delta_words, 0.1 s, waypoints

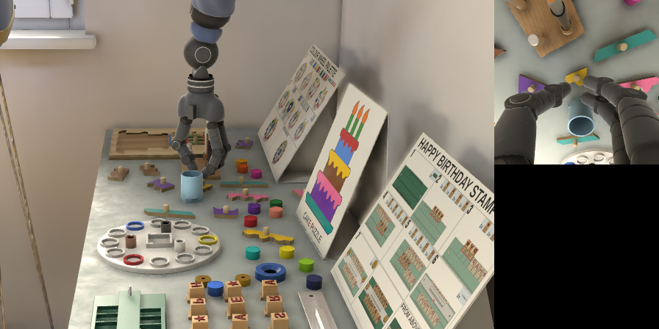R -95 590 1789, 0 100 -1, 91 0 -41, 16, tips 0 -20 177, 15 19 178, -15 18 178. Camera 648, 1 31 95, 100 -2 0

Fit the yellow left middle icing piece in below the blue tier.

R right 1 down 26 away 1 tipaway 0 open 1t500499500i500500500m500500500
